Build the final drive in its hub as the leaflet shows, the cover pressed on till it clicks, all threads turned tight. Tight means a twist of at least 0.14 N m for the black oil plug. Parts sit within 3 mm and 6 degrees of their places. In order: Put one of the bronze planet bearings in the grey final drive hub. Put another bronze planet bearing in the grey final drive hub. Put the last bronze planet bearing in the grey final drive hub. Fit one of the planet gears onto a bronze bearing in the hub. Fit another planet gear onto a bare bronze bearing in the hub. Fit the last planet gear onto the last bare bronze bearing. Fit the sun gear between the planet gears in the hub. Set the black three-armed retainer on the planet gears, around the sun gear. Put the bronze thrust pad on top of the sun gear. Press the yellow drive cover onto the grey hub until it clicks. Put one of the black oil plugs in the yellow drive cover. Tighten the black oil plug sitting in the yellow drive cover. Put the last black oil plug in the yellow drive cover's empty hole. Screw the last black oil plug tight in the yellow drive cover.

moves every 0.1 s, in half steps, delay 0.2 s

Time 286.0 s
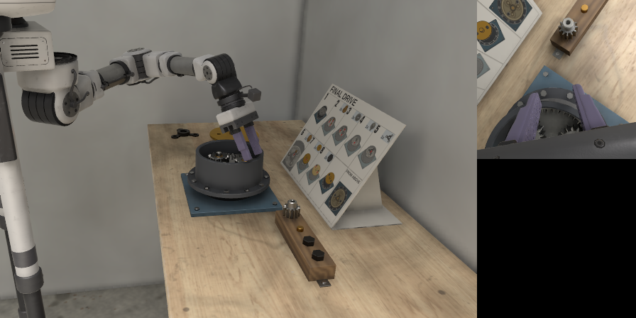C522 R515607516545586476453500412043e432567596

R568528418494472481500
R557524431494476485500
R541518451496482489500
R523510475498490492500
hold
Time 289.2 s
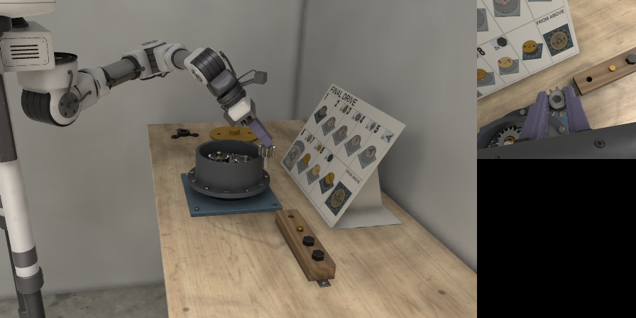C522 R517592517565576502503500400022e435558593

R429496589500472500500
R431504585500474500500
R443508569500480500500
R458506551500486500500
R476504527500492500500
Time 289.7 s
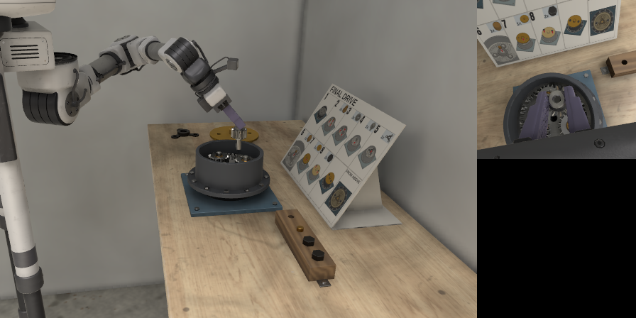C522 R500590538563576516525500403022e414559602

hold
hold
hold
R500516500
R501534502
R500550500
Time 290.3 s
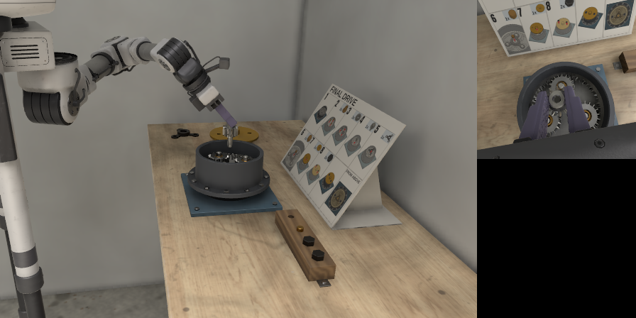C522 R498591541562576518528500404022e410560603

R500554500
R499556498
R499556498
R499544498
R498530501e501508497
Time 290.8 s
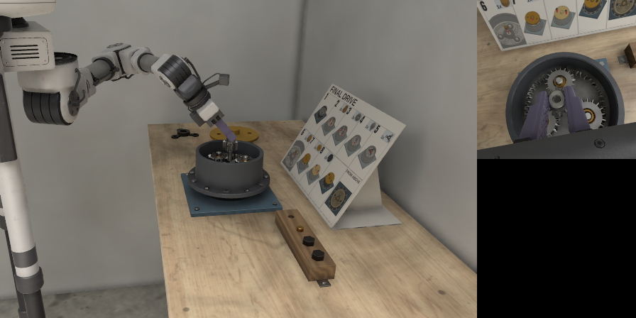C522 R498604541562576518528500404022e410567604

R498522501
R498526501
R500530500
R500530500
R499518498
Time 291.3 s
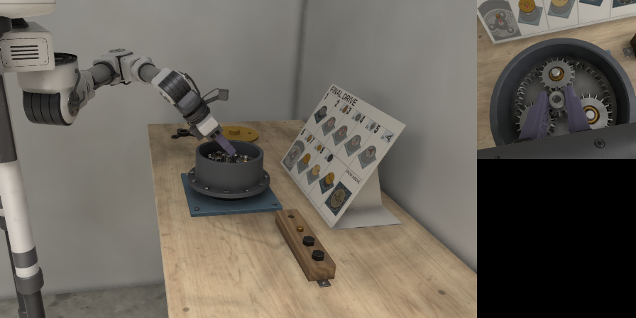C522 R498613541562576518528500404022e409570604

hold
hold
hold
R500502500501500502510
R500500500
hold
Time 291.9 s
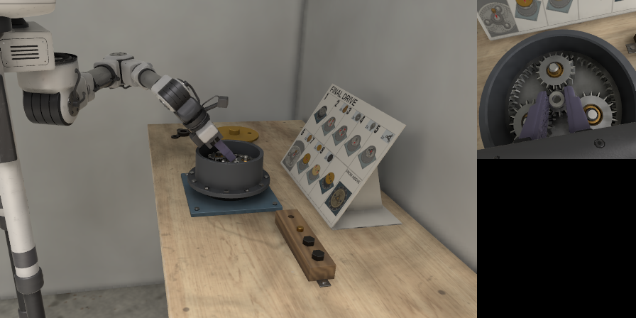C522 R498615541563576518528500404022e410571604

hold
hold
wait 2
R500490500
R500480500
R500466500
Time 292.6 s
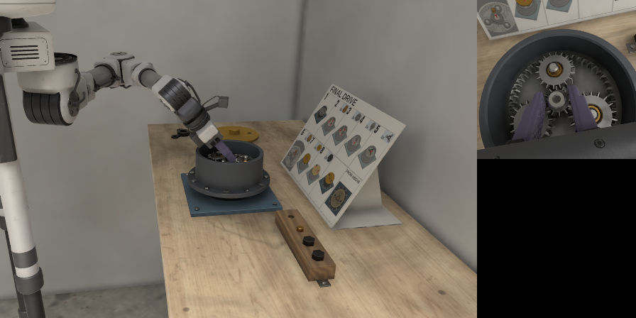C522 R498615541562576519528500404032e410571604

R499458503500498500500
R493450520500492500500
R487448542500484500535
R478460570500474500500
R470478593500464500500
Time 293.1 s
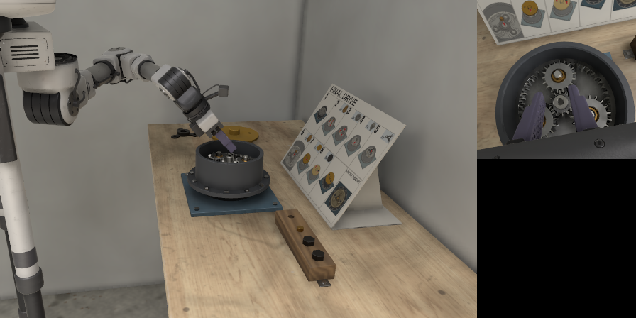C522 R497606544562576521531500405032e407565605

R466500602500460500500
R464514603500460500500
R463524601500460500500
R463526601500458500500
R463526601500458500500e447502500
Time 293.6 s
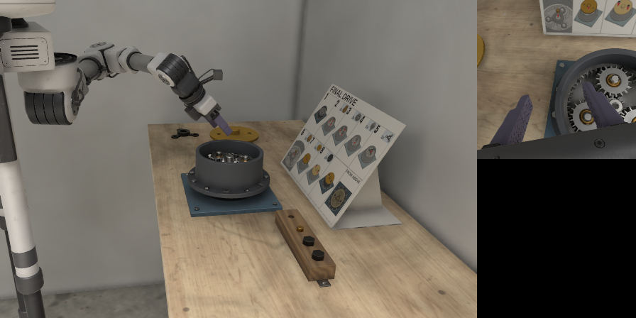C522 R489603566553576538558500419067e392566606

R462528600500460500500e452504497
R462528600500460500500
R462528600500460500500
R462528600501460502500
R461528598501460502500
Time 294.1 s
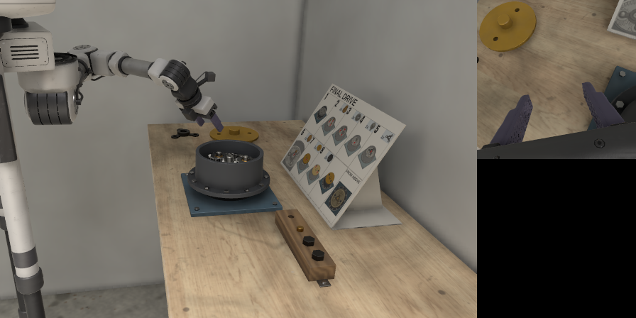C522 R478611594535576554585499447067e380568606

R463526597500460500500
R461526598500460500500
R461526598500460500500
R460528596500460500500
R460528596502460499500
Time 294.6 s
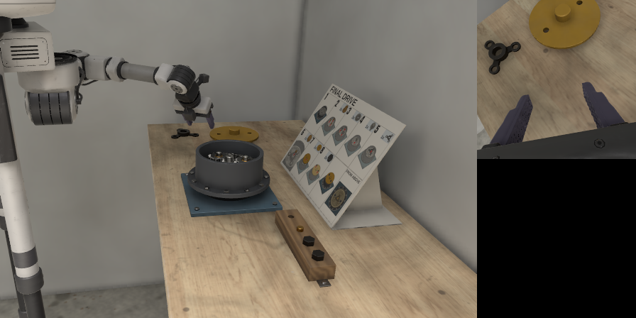C522 R470617616516577562597500475067e374572605

R460528596503460501500
R462526595501460502500
R464526594500460500500
R463528592500460500500
R464526590502462499500
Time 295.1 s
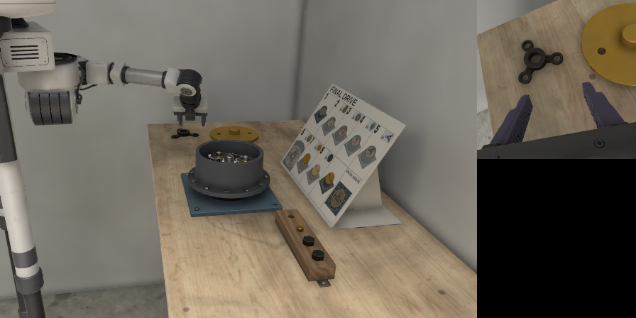C522 R460624640493577564599500510067e374576605

R469520575502468499500
R476516555500476500500
R487508530
R497502511500496500500
hold
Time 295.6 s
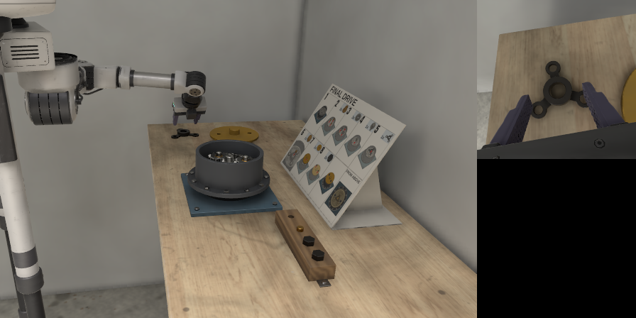C522 R452630659476577559593500537067e378579606

hold
hold
R497524506
R492544514
R493554516
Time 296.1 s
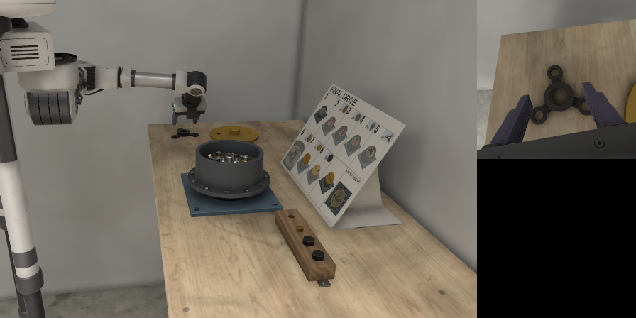C522 R451632660476577559593500537067e378579606

R497542511500500500470
R499528503
R498512501
hold
hold
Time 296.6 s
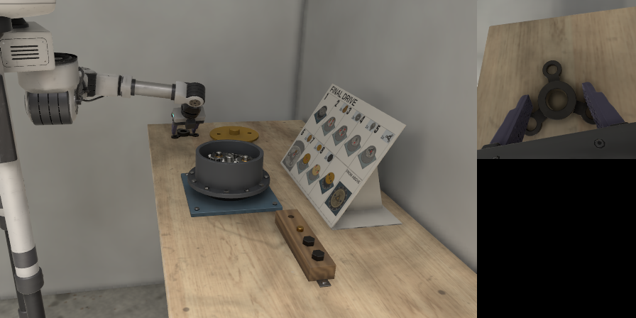C522 R451640662476577559593500537054e378584605

R500500500
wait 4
R500492500
R501482497500502500500
R508460482502508499500
R517444461502516499500
R528442436500528500500
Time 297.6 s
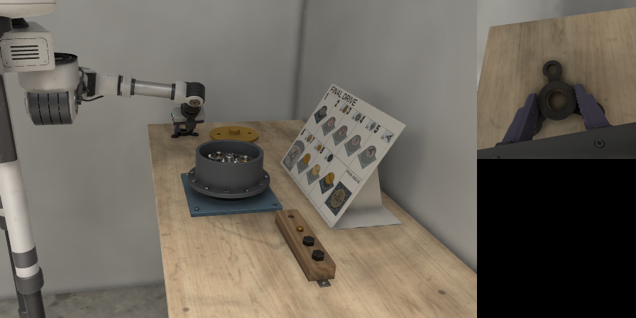C522 R451638661476577560593500537047e377582605

R533454417498536501500
R538464405500540500500
R541466403500542500500
R541466403500542500500
R541466403500542500500
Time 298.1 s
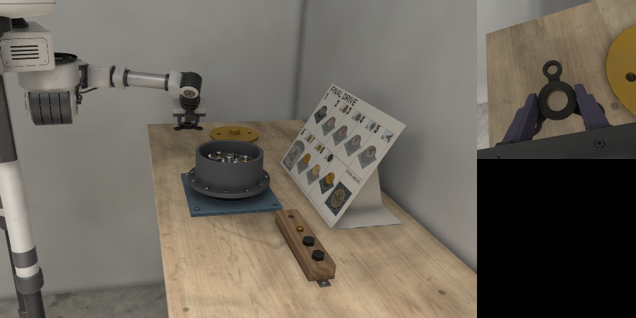C522 R458626643494576564599500510047e372576605

R540466401500542500500
R540466401500542500500
R540464401500542500500
R540466401498542501500
R540466401498542501500
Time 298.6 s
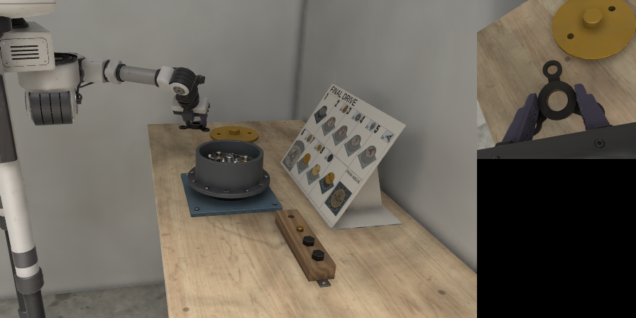C522 R469618619517576563597500474047e372571605

R539466399500542500500e526476501
R539466399500540500500
R539466399500542500500
R539466399500542500500
R539466399500542500500
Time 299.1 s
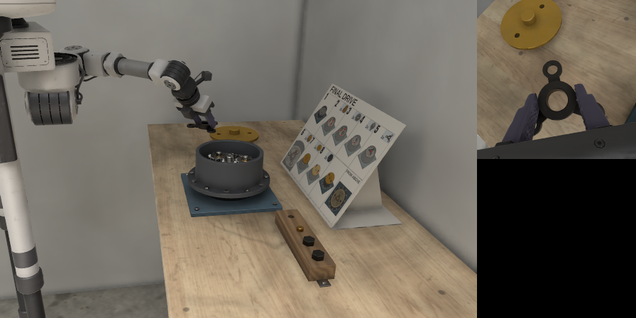C522 R479609594537577552581500442047e379566606

R538472398499542498500
R537478396499542498500
R536488394500542500500
R538494393500540500500
R538504393500540500500
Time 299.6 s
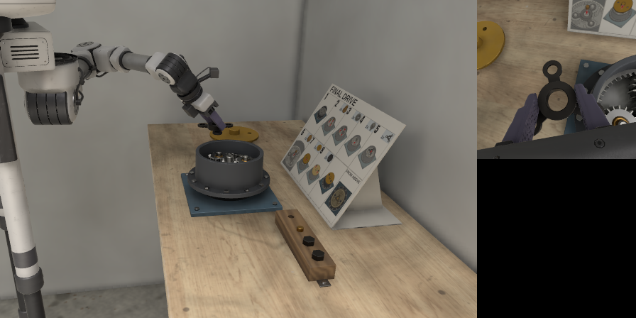C522 R488603568554576536555500417047e391564606

R536510397500540500500
R528514415500534500500
R521512435497526499500
R512506464497514499500
R504502486500506500500
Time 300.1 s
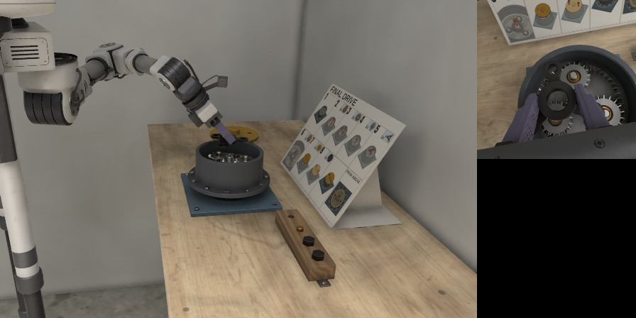C522 R497605544562577517526501404047e406565605

hold
hold
hold
R498516501
R498532501
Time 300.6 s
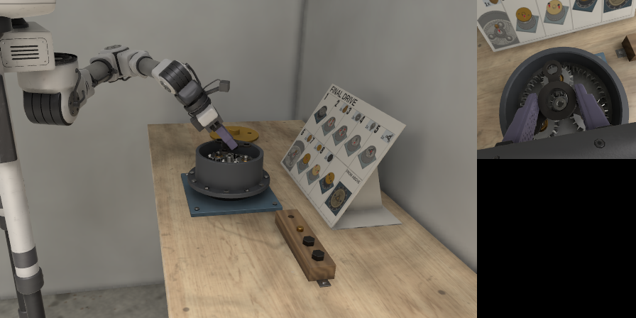C522 R498605541563577514522500402047e407566605

R498532501
R498522501
R498516501
R499518498
R500518500
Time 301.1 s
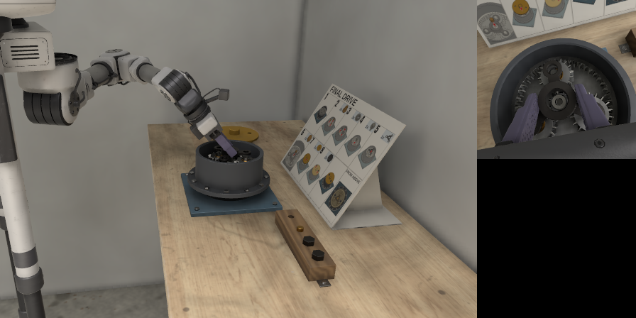C522 R498612541563577514522500402047e407569605

R500520500
R500512500e500502500
Re502498499
hold
hold
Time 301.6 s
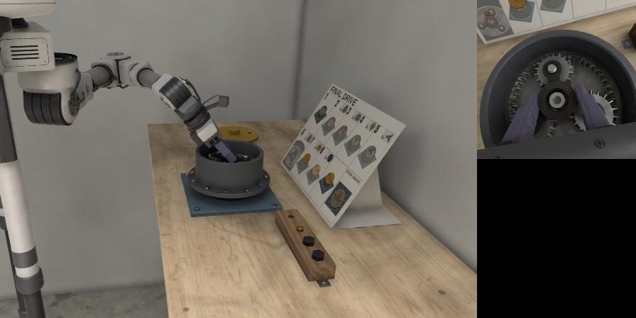C522 R498615541563577514522500402047e407571605

hold
R500502500498500501510
R500500500498500501508
hold
hold
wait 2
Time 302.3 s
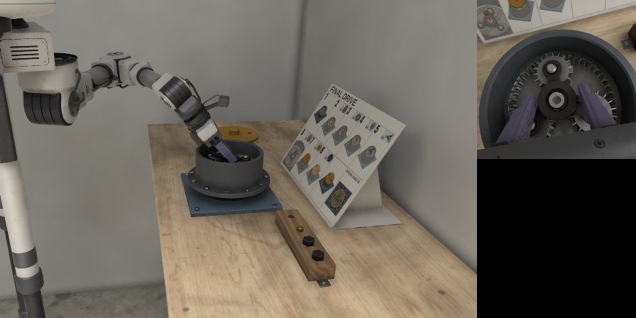C522 R498615541562577514522500402055e407571605

hold
R500490500
R500480500
R500468500
R501462497
R512454481502504499500
R527454459502508499479
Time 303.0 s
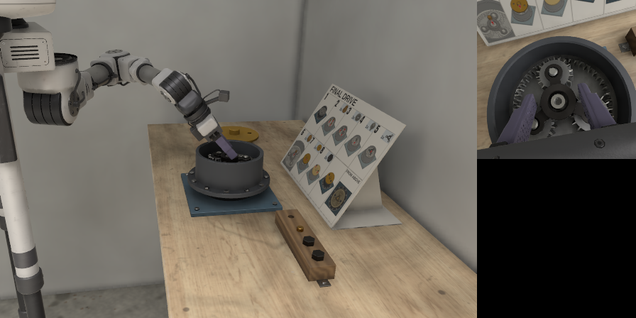C522 R498609541562577514522500402055e407568605

R545470433500514500500
R554490417500518500500
R558504407499520498500e597492461
R559510405499520498500
R558518407499520498500
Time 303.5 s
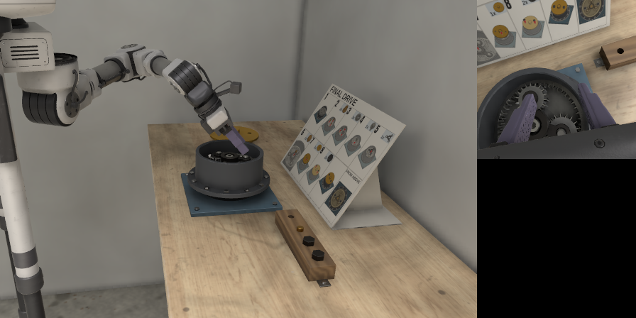C522 R508604525564577507510500401043e426564599

R556526408500520500500
R555534411499520498500
R554540412501520497500
R553544415501520497500
R553542415499520498500
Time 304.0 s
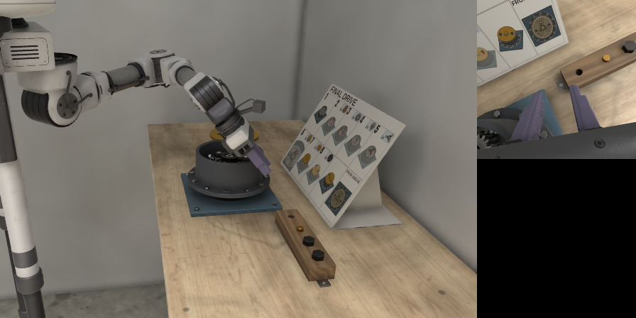C522 R523611502565576496493500400034e447567586

R553542415499518498500
R550542419499518498500e554524442
R542534432500516500500e541516454
R530526451500512500500e529512463
R516514475
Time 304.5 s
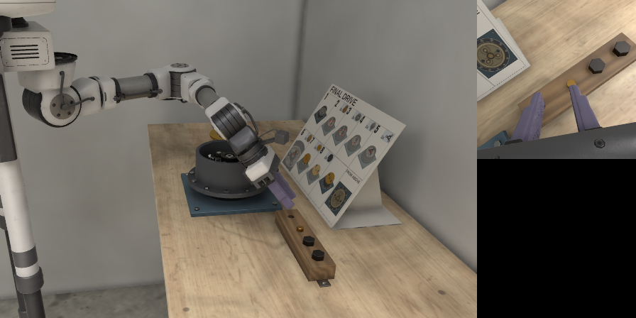C522 R536621482564576486478500402034e461573572

R507504492499502498500
hold
R498500501
hold
hold
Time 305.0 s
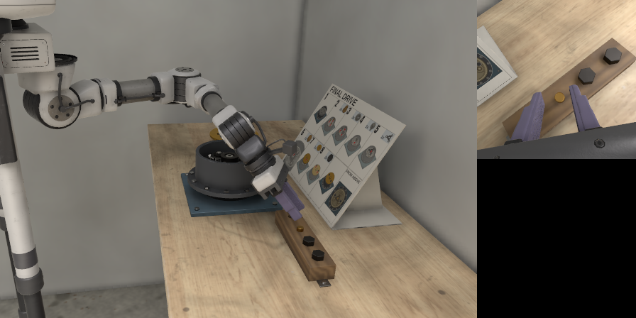C522 R538623479564575484475500403034e463574570

R506518499
R514538497
R514546497
R511538499500500500473
R506522499
hold
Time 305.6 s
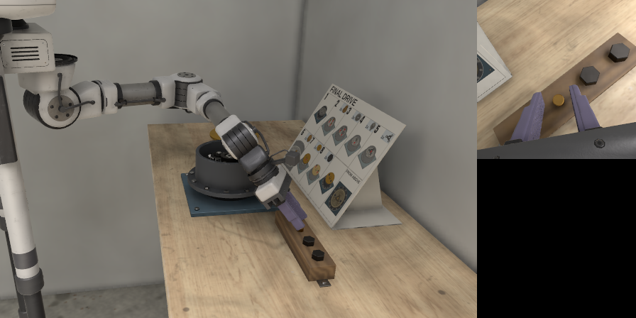C522 R540630478563576484475500403034e464578568

R500502500
hold
hold
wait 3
R500488500
R497474502
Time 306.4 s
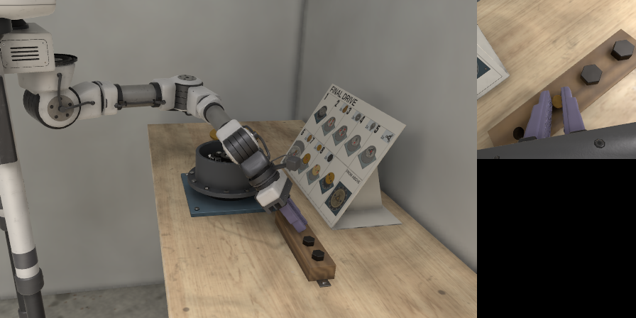C522 R540631478564575484475500403014e464579568

R488452516500496500500
R477440536500492500500
R462440563500486500500
R449448580500482500500e449460559
R442456588500480500500
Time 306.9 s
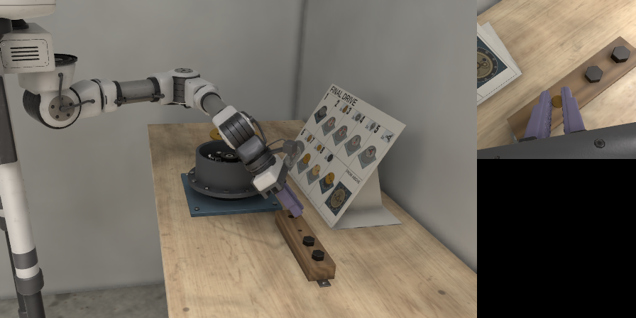C522 R536620485564575487480500402014e460573574

R441458591500480500500
R441460591501480502500
R441458591501480502500
R440456589500480500500
R441458591500480500500
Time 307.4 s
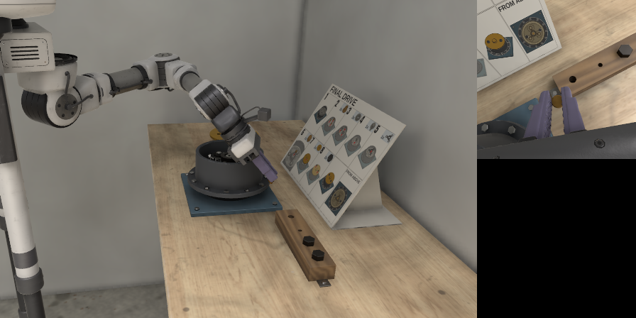C522 R521610507566576498497500400014e443566589

R441462591500480500500
R440468594501480502500
R439482595501480502500
R439498592500480500500
R450512574500484500500
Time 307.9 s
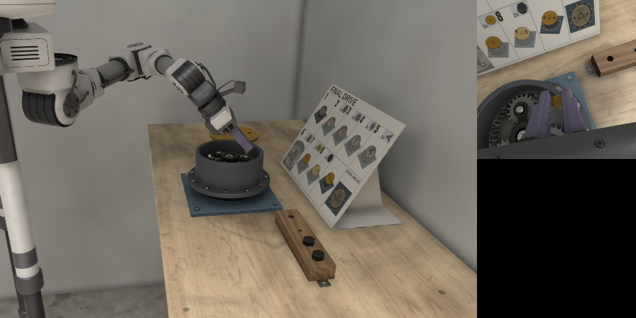C522 R506601530565576509514500401014e421562600

R464516555500488500500
R482514529
hold
hold
hold
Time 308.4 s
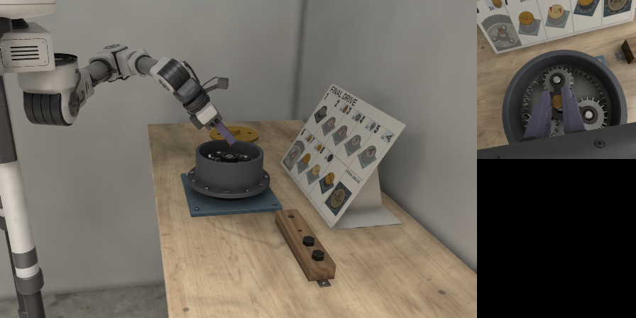C522 R498604541564575515522500403014e407566605

hold
R500516500
R503532501e501512502
R502534499498500501500e503510498
R502524499
R500518500
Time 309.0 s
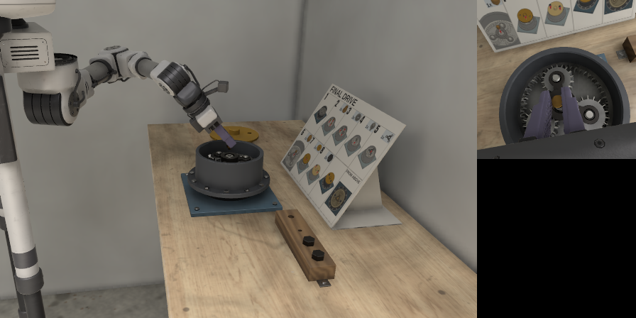C522 R498608541564575515522500403014e407567605

R500516500
R500514500
R500512500
hold
hold
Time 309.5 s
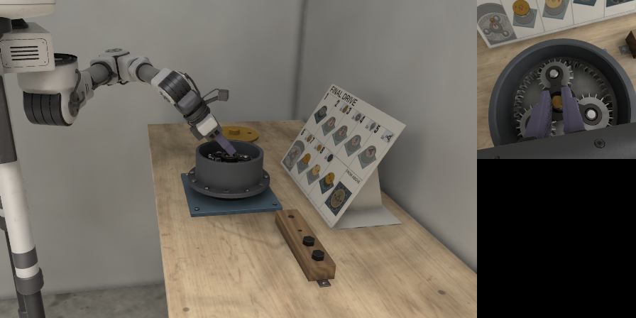C522 R498612541564576514522500403014e407569605

R500502500501500502512
R500500500
hold
hold
hold
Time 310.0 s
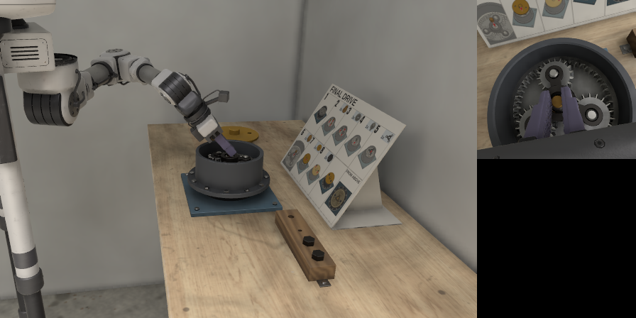C522 R498612541563576515522500403014e407569605

hold
hold
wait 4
R500486500
R500472504
R500454525499494498500
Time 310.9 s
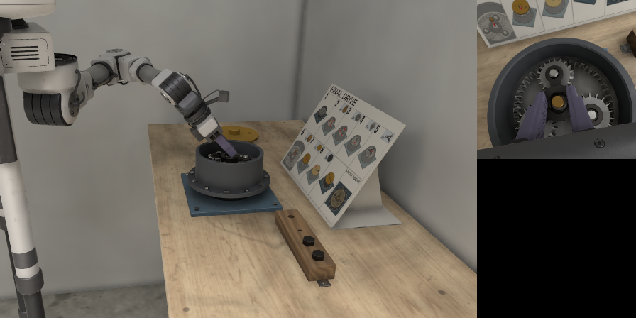C522 R498611541563576515522500403026e407568605

R501448550500486500534
R503460581500476500500
R504482604500470500500
R503506618499468498500
R501518619502468499500
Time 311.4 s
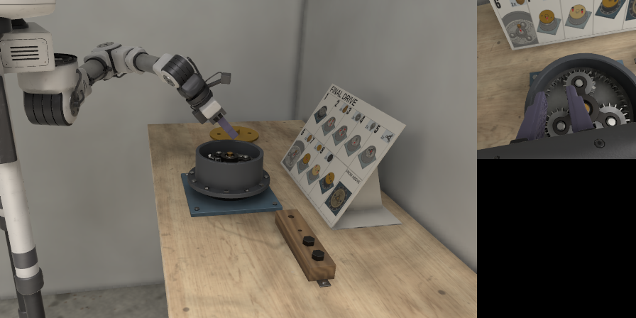C522 R499602556561576523536500407026e399564606

R502526616502468499500
R502528614502466499500
R502528616502466499500
R501528615502468499500
R499528616502468499500e488510500
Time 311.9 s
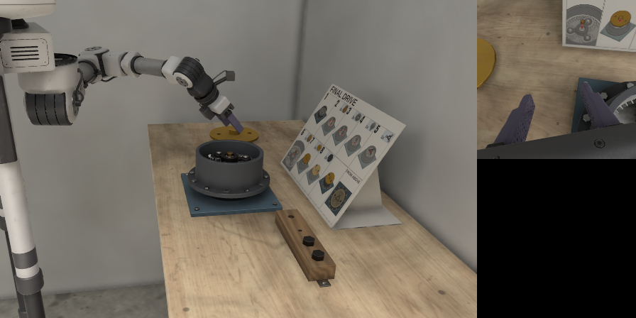C522 R499608585553575540560500420060e390569606

R501526615502468499500e496510500
R501526615502466499500e498506501
R500528613502468499500e509510500
R500528613502468499500e512516500
R501526615502468499500e514516501
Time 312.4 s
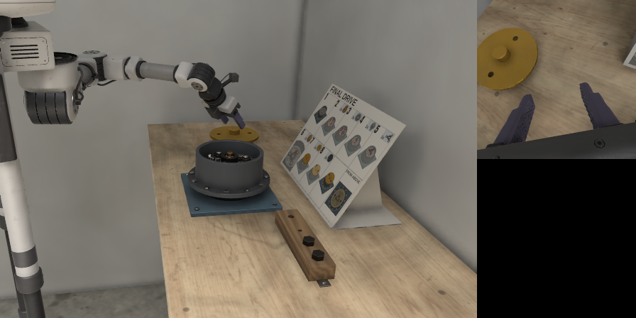C522 R499615614540575553580500440060e389572607

R500528613500468500500
R501526612502468499500
R500526610502468499500
R500526606502468499500
R500520590502474499500
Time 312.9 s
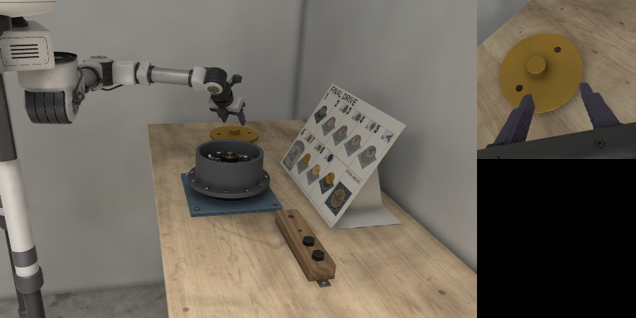C522 R498622645522574563595500467060e395576606

R501516566502480499500
R502508536
R500502512500496500500
R500500500
hold
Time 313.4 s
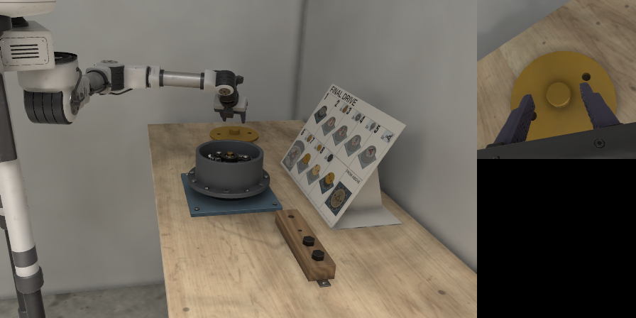C522 R498625657514574566598500479060e401578606

hold
R502516508
R504534516
R504542519
R503538514
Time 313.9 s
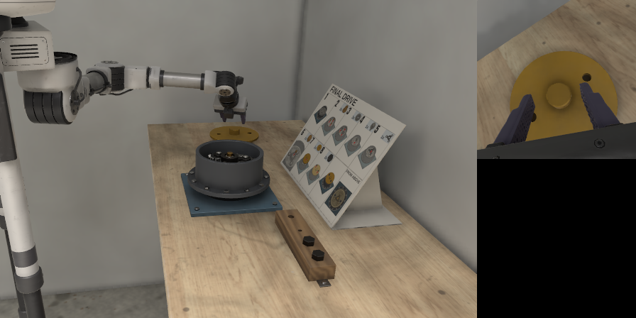C522 R499628658514574566598500479060e402579606

R502532508
R500532504500500500468
R499520503
R500510500
hold
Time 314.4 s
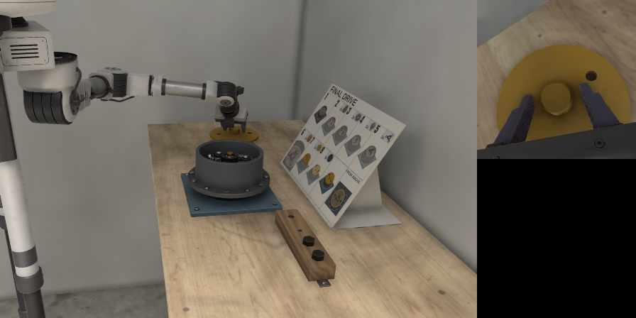C522 R499636660514574566598500479055e403583605

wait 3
R500494500
R500482496500502500500
R501458481500508500500
R501434461502516499500
R500426431502528499500
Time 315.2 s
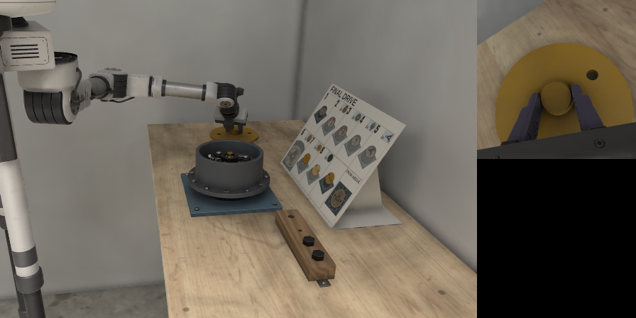C522 R499635660515574565598500478039e402582606

R500438408502536499500
R502448398500540500500
R501452396500540500500
R499450397500542500500
R498450395502542499500e460468498
